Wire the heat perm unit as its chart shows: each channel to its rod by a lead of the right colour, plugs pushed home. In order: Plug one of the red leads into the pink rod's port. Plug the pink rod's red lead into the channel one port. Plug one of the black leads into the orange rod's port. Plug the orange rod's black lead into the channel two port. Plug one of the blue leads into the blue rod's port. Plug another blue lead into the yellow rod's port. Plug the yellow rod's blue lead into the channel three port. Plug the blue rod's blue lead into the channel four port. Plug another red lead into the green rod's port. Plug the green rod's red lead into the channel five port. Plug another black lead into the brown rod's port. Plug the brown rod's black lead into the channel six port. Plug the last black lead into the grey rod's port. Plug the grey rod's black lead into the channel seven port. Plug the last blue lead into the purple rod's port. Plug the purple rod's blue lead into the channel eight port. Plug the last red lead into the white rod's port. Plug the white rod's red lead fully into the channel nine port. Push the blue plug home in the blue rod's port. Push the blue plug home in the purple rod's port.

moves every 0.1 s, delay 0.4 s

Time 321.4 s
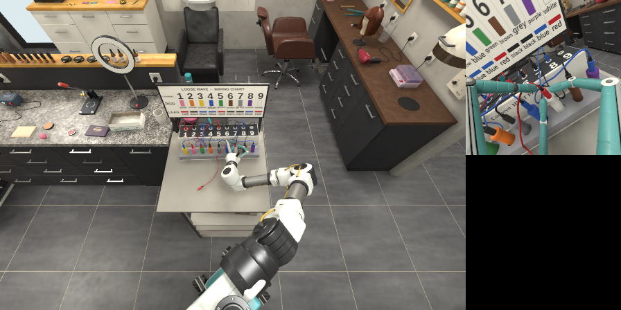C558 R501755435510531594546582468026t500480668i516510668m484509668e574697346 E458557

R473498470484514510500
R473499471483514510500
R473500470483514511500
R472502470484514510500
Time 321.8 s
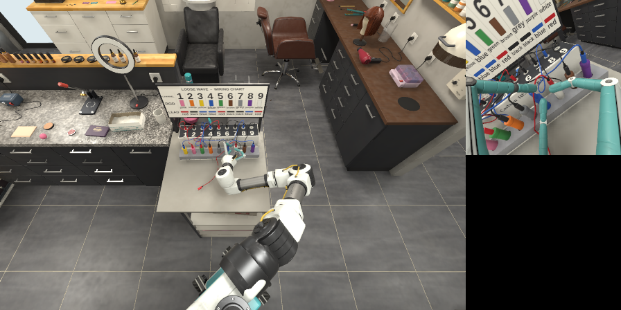C558 R496752425515541590539582457025t500481668i516509668m484509668e571699347 E458557

R471505469484514510500
R470510469484515509500
R469514469484515509500
R467522469484516507500
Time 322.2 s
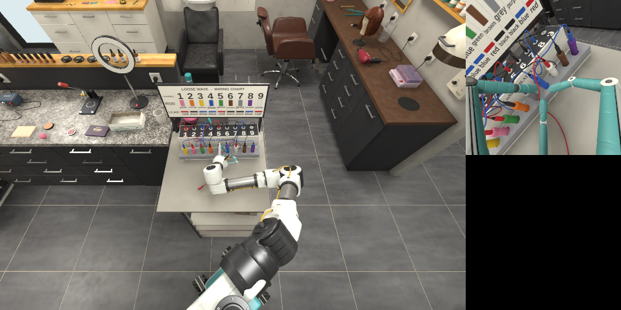C558 R488754415522559577520575437025t500481668i516509668m484509668e561705349 E458557

R466529469485517506500
R464536469485517505500e454520490
R464539469486517504500e456516491
R467538471487516504500e460513491
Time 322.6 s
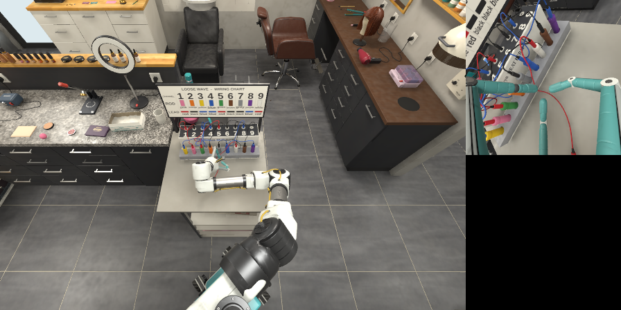C558 R478758404526575560500563422025t500481668i516509668m484509668e549712348 E458557

R471534474489514503500
R481522483493509502500
hold
R498502497499501501500
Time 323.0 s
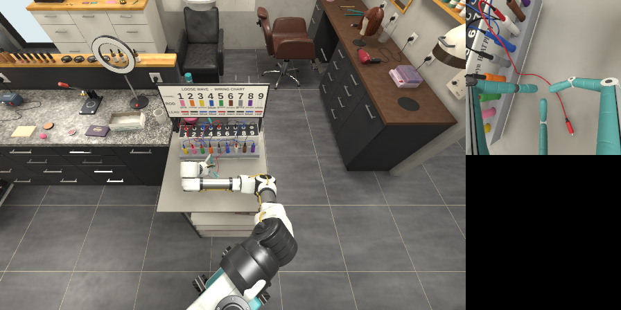C558 R467770392531586540480547414025t500481668i516509668m484509668e533720345 E458557

hold
hold
R496505496496500506500
R493511492491499511500
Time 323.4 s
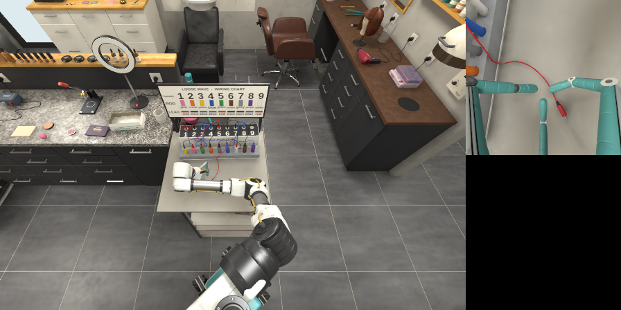C558 R460780385534590527468538413025t500481668i516509668m484509668e524723342 E458557

R490516490488499515500
R489516489487499516500
R488517489487499516500
R489517489487500516500
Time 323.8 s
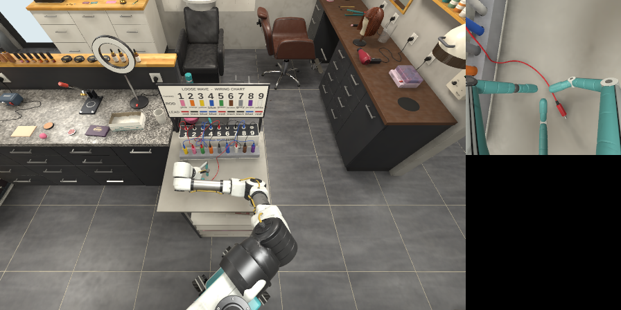C557 R459781385532591526467536413025t500481668i516509668m484509668e524724342 E458557

R492518491489500513500
R494518493492500510500t500503500i498498500m502499500
R496515496496499506500t500505500i496497500m504498500
R497512497498500504500t500505500i496497500m504498500
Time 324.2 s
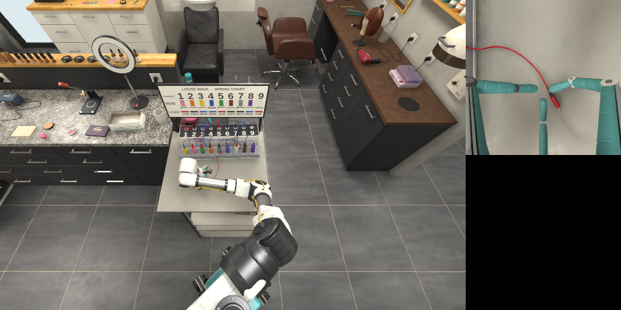C557 R454787381515598512463517409025t500481668i516509668m484509668e529725340 E458557

R499507498499500502500t500505500i496498500m504497500
R500503498t500505500i496498500m504497500
Rt500505500i495498500m504498500
Rt500505500i500501500m500501500
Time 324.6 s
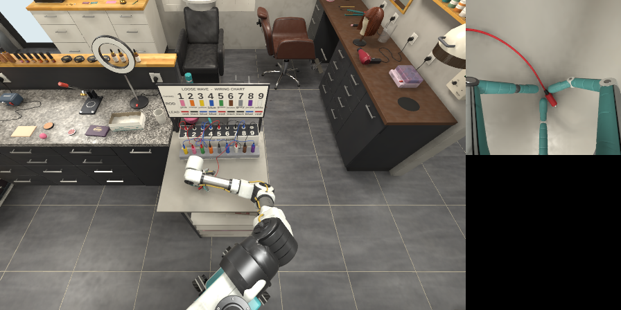C558 R451794378502600501462502407020t500484668i514508668m486508668e533727338 E458557

Rt500505500
Rt500504501
Rt500504501
Rt500504501i500499500
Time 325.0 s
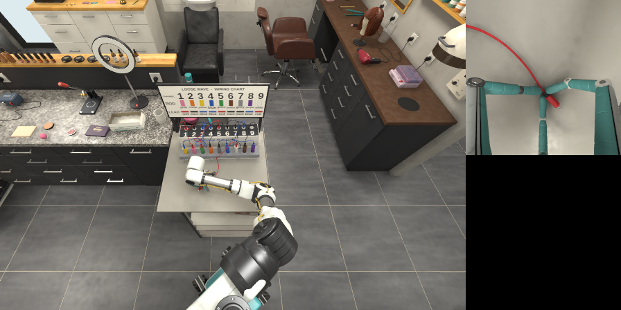C557 R451795378500600500462500407009t500491667i510506668m490505668e533727338 E458557

Rt500505501
Rt500501499i497497498m503498498
Rt500503497i494495496m506496497
Rt500505496i491493495m509495496
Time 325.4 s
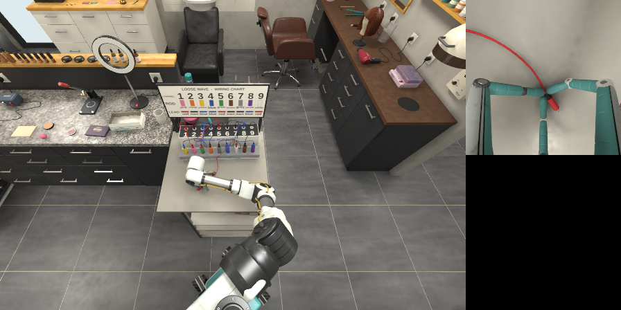C557 R451795378500600500462500407007t500497667i511507668m489506668e533727338 E458557

hold
hold
R501486499501499500500t500507496i491494495m507496496
R503473501502498500500t500511493i486491491m512493492
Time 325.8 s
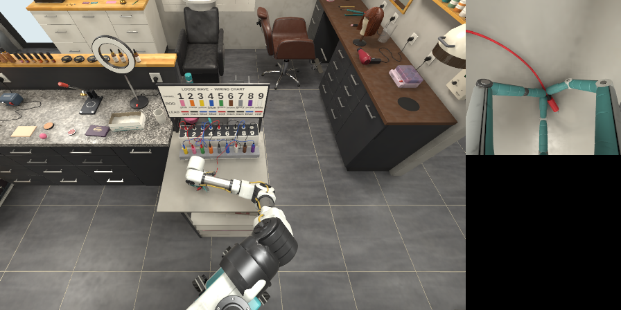C557 R451796378500600500462500407003t500499667i510507667m491505666e533728338 E458557

R511461507507495499500
R520459513512492498500t500507496i491493495m507496496
R528460518517489498500t500505497i494495496m506497497
R531462521519487498500
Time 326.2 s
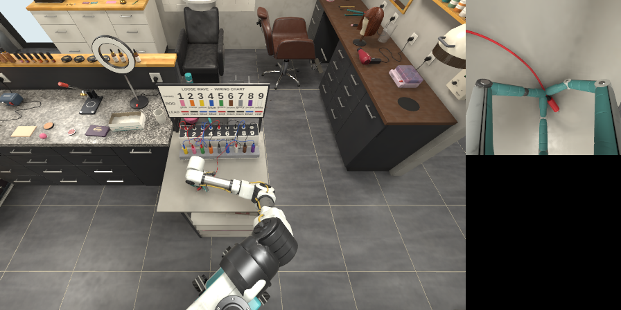C557 R451795377500600500462500407000t500499666i508506667m493504666e533727338 E458557

R532463522520487498500i493495496m506497497
R532462522520487497500
R532461524520487497500e542476505
R532460526519487497500e542473505
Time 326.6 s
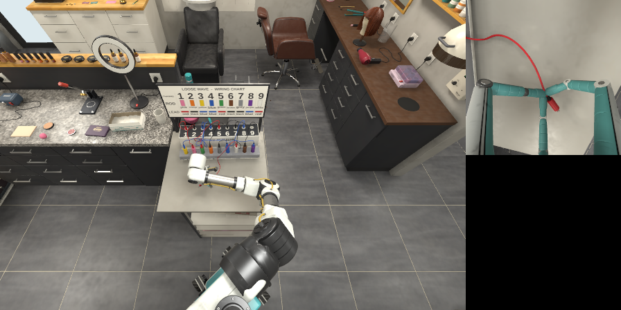C557 R456782382501599512470512405000t500500666i508506666m493504666e540723341 E458557

R532459530519487496500
R532458534518488496500
R530458538517490495500
R529458540516491495500
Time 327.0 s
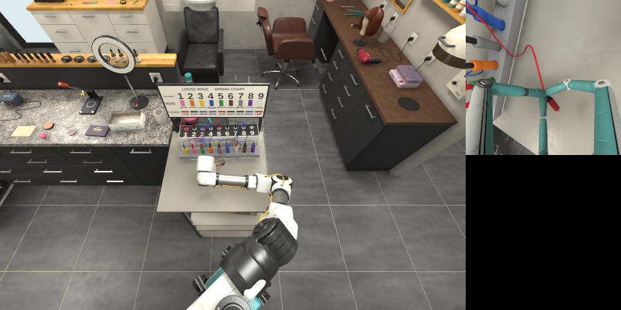C558 R467769392500594535485535407000t500500666i508506666m493504666e554716344 E458557

R528459542515492495500
R528461543515492495500
R530466545515493495500
R532471546515493495500
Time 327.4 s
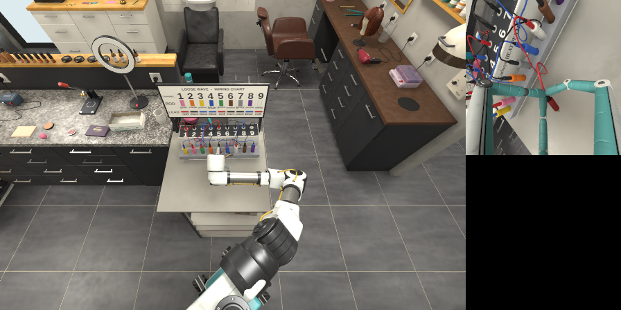C558 R478755405497584554500554416000t500500666i508506666m493504666e568705346 E458557

R535479548515493494500
R536486549515493494500
R537493550514494494500
R538498550513494494500
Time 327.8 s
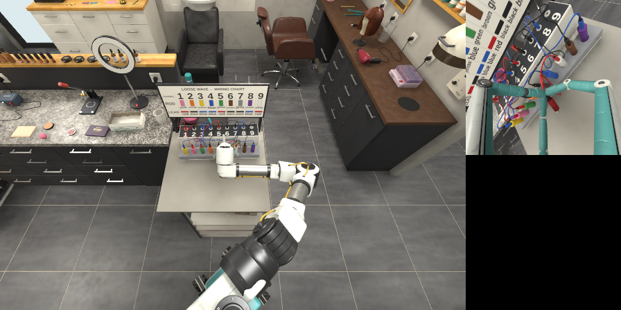C558 R487741421496573568511568427000t500500666i508506666m493504666e577693347 E458557

R538501550513495494500
R537503551512495494500
R535503552511496495500
R534504552510497495500
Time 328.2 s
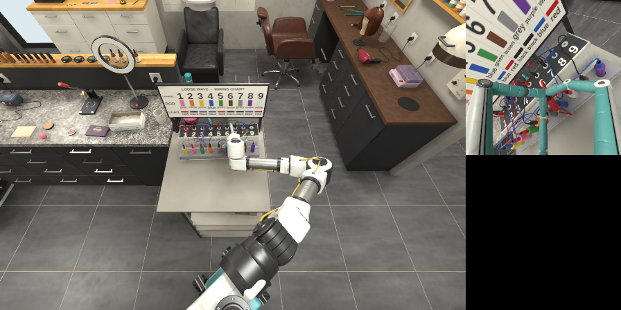C558 R499735439495561579522578441000t500500666i508506666m493504666e585681346 E458557

R534506551509497496500
R533509549508498496500t500507496i492493495m508496496
R530514540506498497500t500508495i490492494m509495494
R525519530504499498500t500507496i491493495m508496496
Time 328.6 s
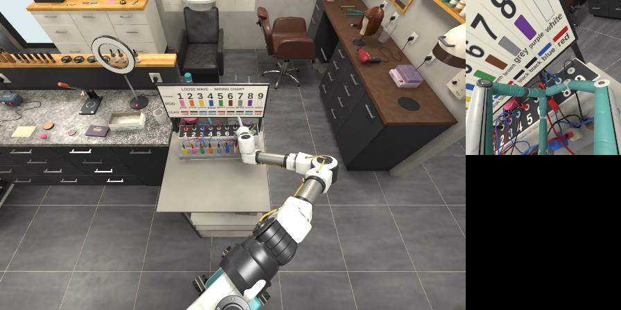C558 R512736458495550586530583454000t500500666i508506666m493504666e588677344 E458557

R519521519503499499500t500508495i490493494m509495495
R513518511t500506497i493494496m506497497
R508511505
R503505501
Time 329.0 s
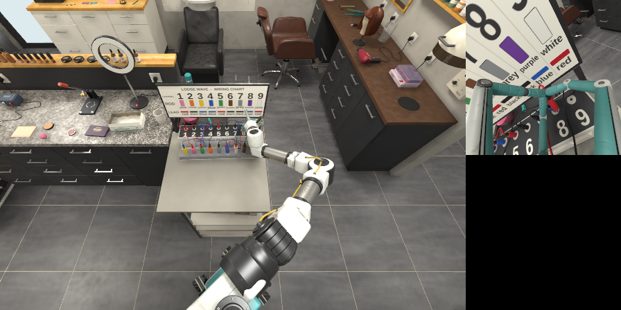C558 R523739475494543590536585462000t500500666i508506666m493504666e585683344 E458557

hold
hold
hold
hold
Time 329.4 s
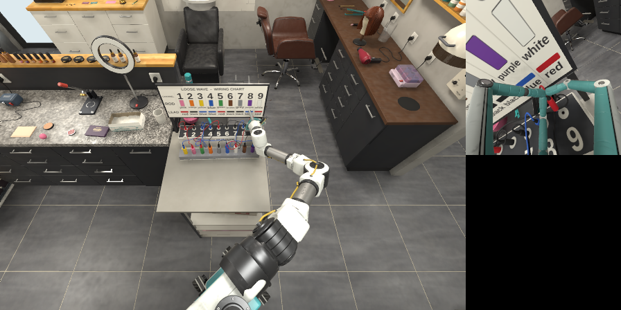C558 R528746481494540591537586464000t500500666i508506667m493504666e583688344 E458557

hold
R500497498
R500496497
hold
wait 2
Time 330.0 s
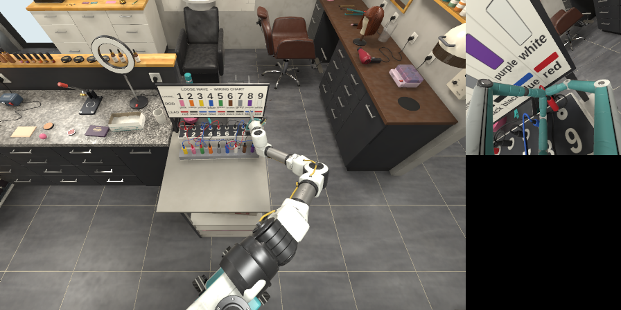C558 R529746481494540591537586464000t500500667i508506667m493504666e583689344 E458557

R501500498
R501502497
R502504497e498509497
R502505497
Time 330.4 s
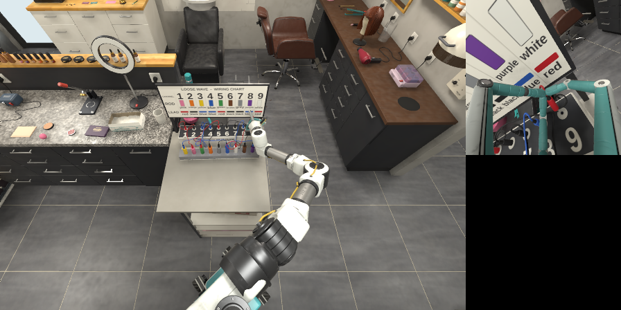C558 R529746481494540591537586464000t500500667i508506667m493504666e583688344 E458557

R501505498
R499505499
R498505500
R497505501
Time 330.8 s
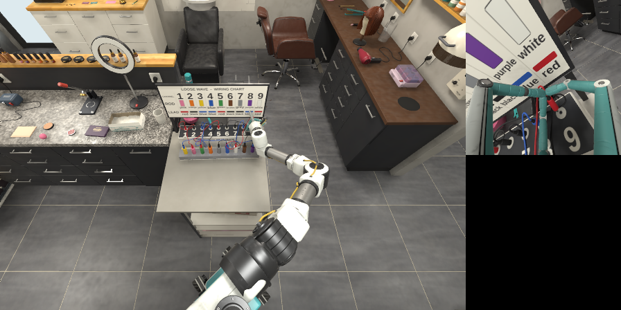C558 R529747481494540591537586464000t500500667i508506667m493504666e583689343 E458557

R498506501
R498505501
R498503498500501501500
R498501495500501502500t500507496i492494495m507497496
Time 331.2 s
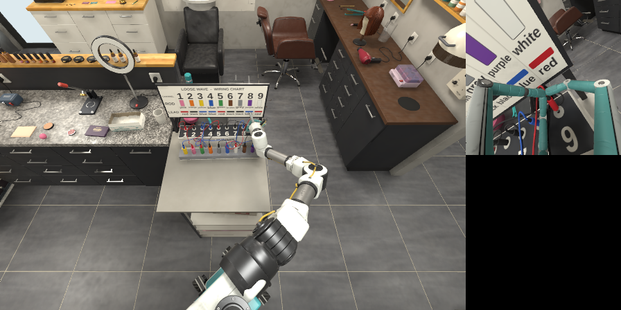C558 R529749481494540591537586464000t500500667i508506667m493504666e582691343 E458557

R498500493500501503500t500508495i490493494m509496495
R498499492500501503500t500510494i489492493m510495494
R498499492500501503500t500511493i487491492m512494493
R498499492500501503500t500512492i486490491m513493491
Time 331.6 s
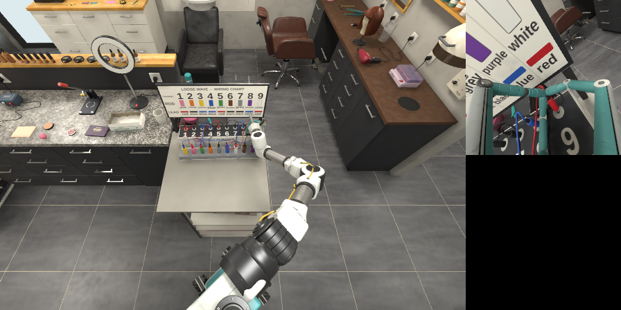C558 R528751482494540591537586464000t500500667i508506667m493504666e580694343 E458557

R498499492500501503500t500513491i484490489m514492490
R498500492500501503500
R498500492500501503500
R498502492500501503500
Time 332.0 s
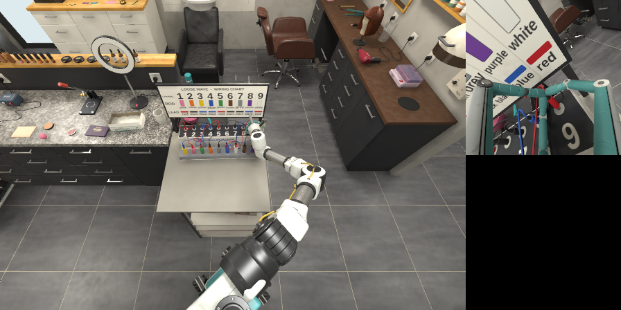C558 R528751480494540591533587464000t500500666i508506667m494503666e581693343 E458557

R499505494
R499509495500501501500
R499513497
R500516498
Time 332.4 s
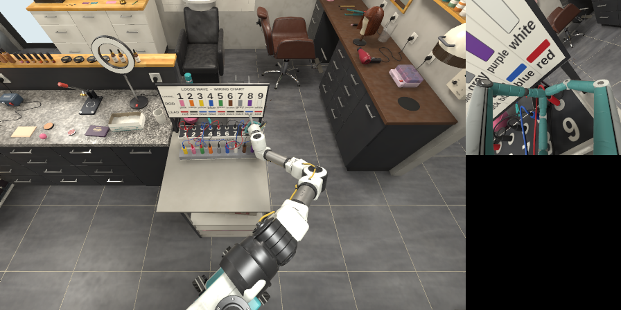C558 R527750479494540591530588463000t500500666i507506666m494503666e582693342 E458557

R501517498
R501517498
R500515497
R500514498i484492490
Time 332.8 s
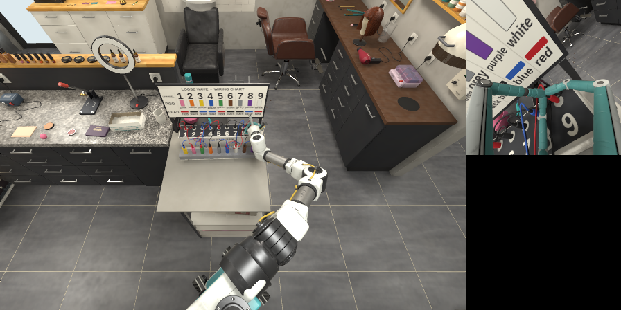C557 R527751478494540591528589463000t500499666i507505666m494502666e582694342 E458557

R500511499
R499508500
R499505501
R498502502
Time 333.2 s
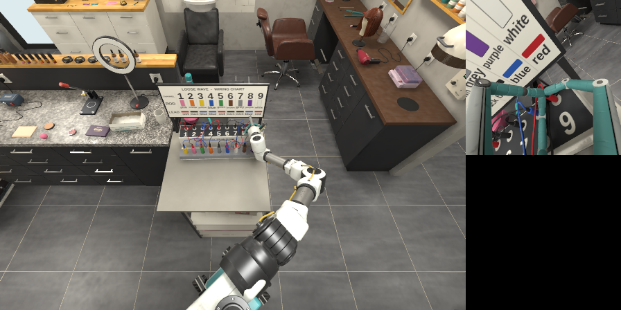C557 R528753479494540591528589463000t500498666i507503666m494501666e582696344 E458557

hold
hold
hold
hold
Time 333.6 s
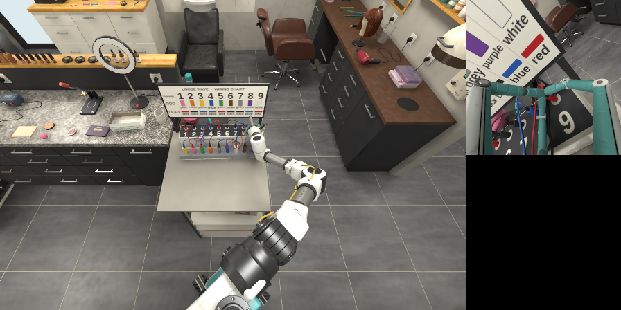C557 R528753479494541591528588463000t500498666i507503666m494501666e583695343 E458557

R500502499500501503500
R502502499500502505500
R502508499
R502514499
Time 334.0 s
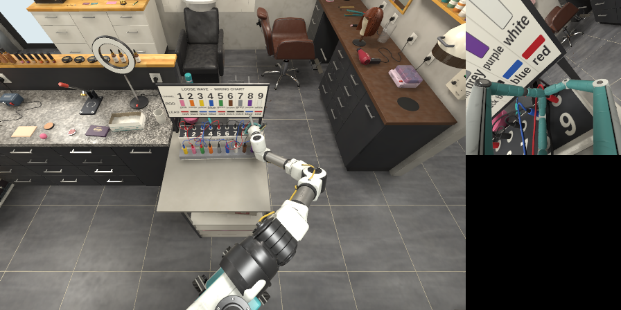C557 R528752478494541591528588463000t500498666i507504666m494501666e583695343 E458557

R500517498
R500517497
R499517498
hold
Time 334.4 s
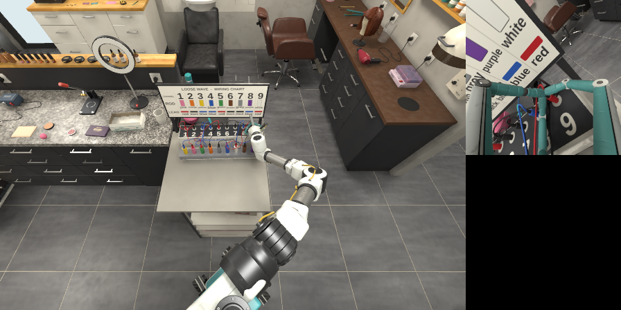C557 R528752478494540591524589462000t500499666i507504666m494502666e583695342 E458557

R499513500
R499510500
R499507501
R499505501
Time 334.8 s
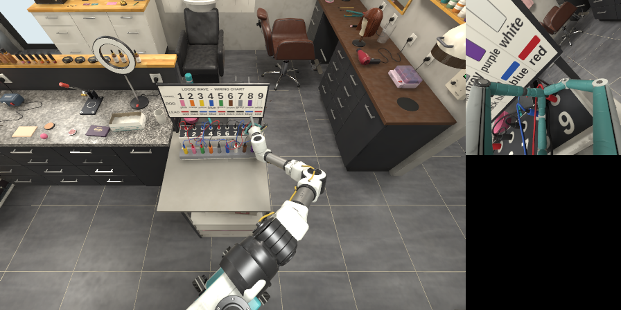C557 R529753479494540591524590462000t500497666i507503666m494500666e583696343 E458557

R499505501
hold
hold
hold
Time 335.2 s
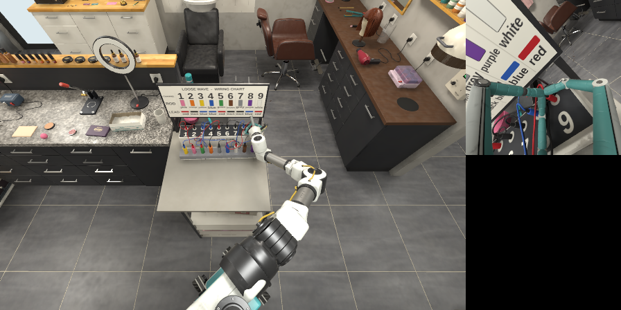C557 R529753479494540591524589462000t500498666i507503666m494501666e583695343 E458557

R499502499
R500499499
R500497500
R500496500
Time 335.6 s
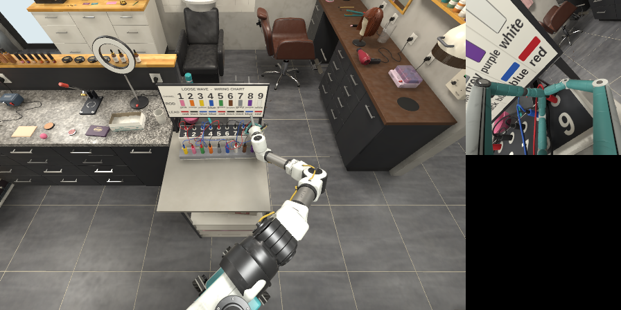C557 R529753479494540591524589462000t500498666i507503666m494501666e583695342 E458557

R499496500
R499495499
hold
hold
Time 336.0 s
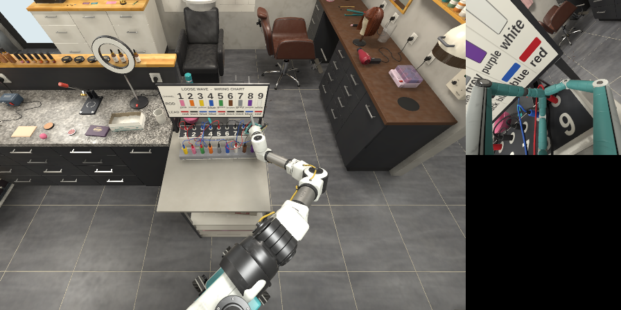C557 R529752478494541591524589462000t500499666i507504666m494502666e583694342 E458557

hold
Rt500511493i487492492m512494492
hold
R499496498
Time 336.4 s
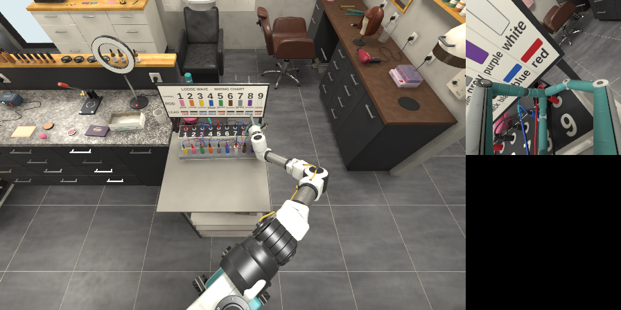C558 R528751477494541591524589462000t500500666i507505666m494503666e583693341 E458557

R499493498
R498490498t500512493
R499487498t500512492i486490491m514493491
R499487498t500512491i485489490m515492490
Rt500512491m515491490
Rt500512492i484486487
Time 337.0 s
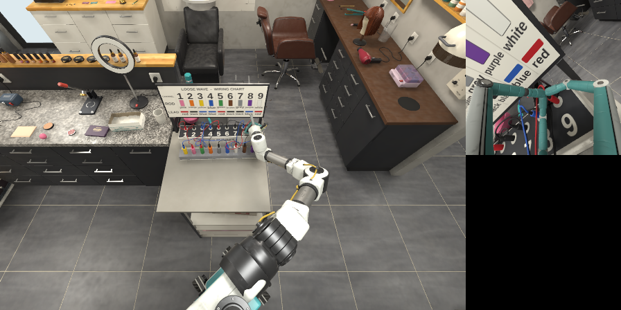C558 R528751477494540591524589462000t500500666i507506666m493503666e584693341 E458557

hold
hold
hold
hold
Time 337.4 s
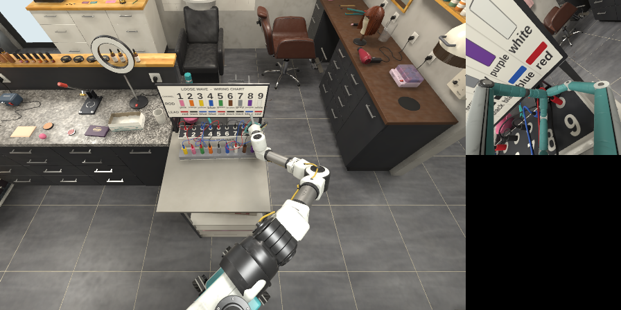C558 R528749476494540591524590462002t500502665i506509668m493505665e584691340 E458557

R500498498t500509494i487488489m513491492
R500500498t500497498i496493494m505496497
R500501497t500484501i506499498m495502501
Rt500480503i510501500m491505503
R501500494t500483503i512502501
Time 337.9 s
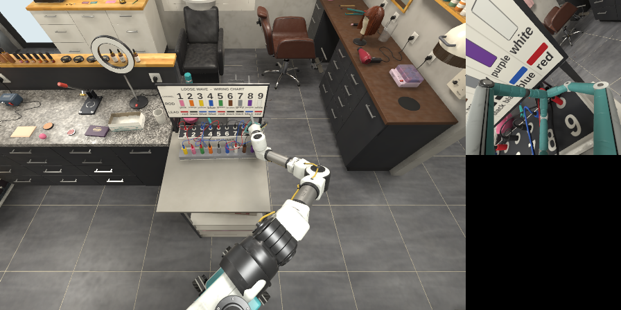C558 R528748477494540591524590462002t500502665i505510668m493505665e584691340 E458557

R500501492499500500500t500494501i506501501m495503501
R500500489
R500498488
R500498489
